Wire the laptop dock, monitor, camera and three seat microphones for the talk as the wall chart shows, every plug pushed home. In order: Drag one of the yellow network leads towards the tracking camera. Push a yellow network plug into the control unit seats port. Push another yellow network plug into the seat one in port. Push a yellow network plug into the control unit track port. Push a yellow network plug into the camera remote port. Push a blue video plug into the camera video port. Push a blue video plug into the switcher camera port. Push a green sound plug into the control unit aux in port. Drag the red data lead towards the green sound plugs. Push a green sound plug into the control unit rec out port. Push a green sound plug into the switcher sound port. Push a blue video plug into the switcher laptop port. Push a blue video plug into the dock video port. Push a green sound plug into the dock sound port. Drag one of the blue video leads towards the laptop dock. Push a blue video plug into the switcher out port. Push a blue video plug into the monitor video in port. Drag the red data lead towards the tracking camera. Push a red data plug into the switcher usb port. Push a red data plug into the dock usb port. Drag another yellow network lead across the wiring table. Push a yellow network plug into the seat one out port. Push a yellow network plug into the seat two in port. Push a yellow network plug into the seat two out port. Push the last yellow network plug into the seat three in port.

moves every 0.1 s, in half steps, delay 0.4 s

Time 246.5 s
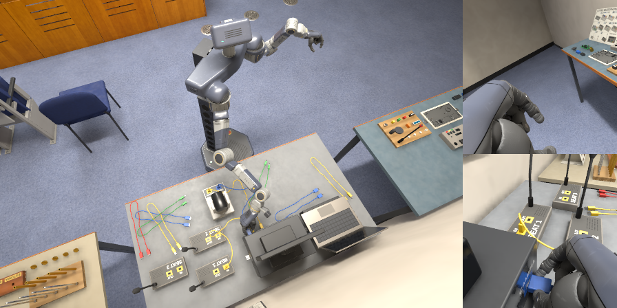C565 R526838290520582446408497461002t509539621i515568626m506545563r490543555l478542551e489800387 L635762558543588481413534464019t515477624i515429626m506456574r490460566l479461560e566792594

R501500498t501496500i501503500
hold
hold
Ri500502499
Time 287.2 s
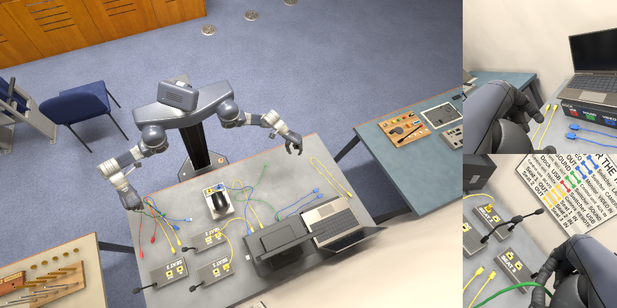C565 R393778314503597477561480424000t518535606i520549608m506545563r490543556l478542551e333795366 L587791389520588458411534529019t515477624i515429626m506456574r490460566l479461560e557820461

R509472507
R501490504
hold
hold
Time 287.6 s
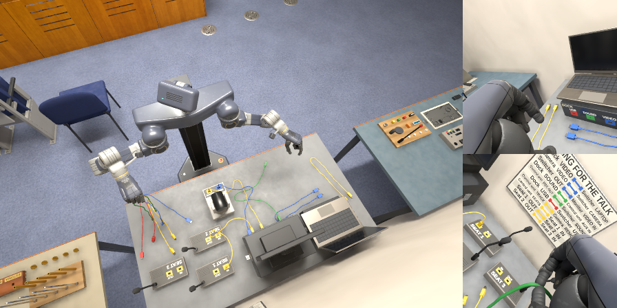C565 R400758317505596472561474425000t518535606i520549608m506545563r490543556l478542551e333774365 L587791389520588458411534529019t515477624i515429626m506456574r490460566l479461560e557820461

hold
hold
hold
hold
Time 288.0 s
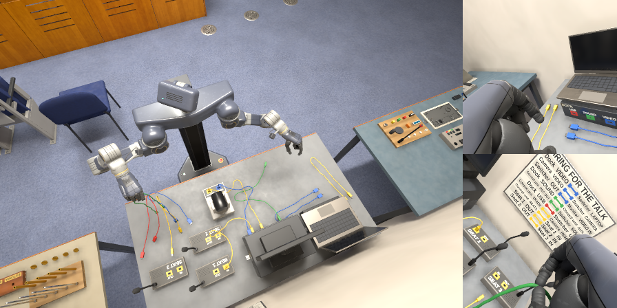C565 R401756317505595471561474425000t518535606i520549608m506545563r490543556l478542551e334773364 L587791389520588458411534529019t515477624i515429626m506456574r490460566l479461560e558820461

hold
hold
hold
hold
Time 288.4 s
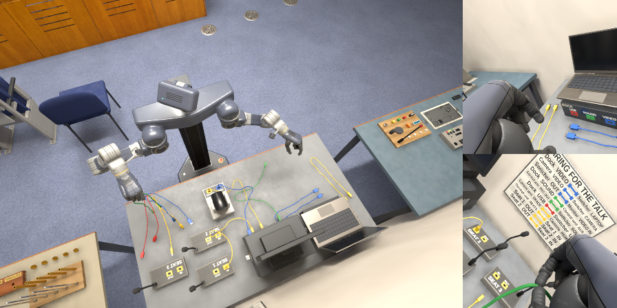C565 R401756317505595471561474425000t518535606i520549608m506545563r490543556l478542551e334773364 L587791389520588458411534529019t515477624i515429626m506456574r490460566l479461560e557820461

hold
hold
hold
hold
